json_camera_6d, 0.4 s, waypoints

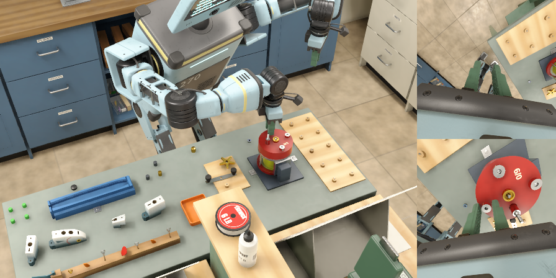R 208 -35 1839, 2 71 71, 14 70 -70, 23. L 387 -286 1967, 2 70 71, -40 66 -64, 23. Base. Camera 1424, -2 -70 -71
{"right": {"position": [0.208, -0.035, 1.839], "rotation": [0.990, -0.115, 0.083, 0.140, 0.697, -0.703], "gripper": 0.023}, "left": {"position": [0.387, -0.286, 1.967], "rotation": [0.917, 0.271, -0.293, -0.399, 0.659, -0.638], "gripper": 0.023}, "base": [0.000, 0.000, 0.000]}

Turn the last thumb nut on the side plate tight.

{"right": {"position": [0.209, -0.034, 1.839], "rotation": [0.990, -0.115, 0.082, 0.140, 0.696, -0.704], "gripper": 0.000}, "left": {"position": [0.387, -0.286, 1.967], "rotation": [0.917, 0.271, -0.293, -0.398, 0.659, -0.638], "gripper": 0.023}, "base": [0.000, 0.000, 0.000]}
